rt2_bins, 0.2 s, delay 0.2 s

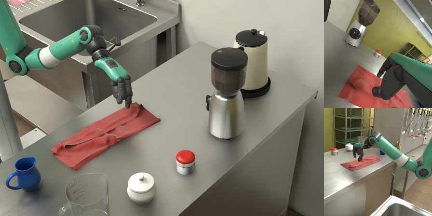R 646 133 978, 25 -12 -96, 94 -20 27, 21, tips 21 30 153, 22 87 154, 9 54 93. Camera 1729 -768 2027, -55 56 -61, 73 68 -4

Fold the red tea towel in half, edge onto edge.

0 134 112 123 133 147 149 211 128 128 128 128 128 128 128 128 128
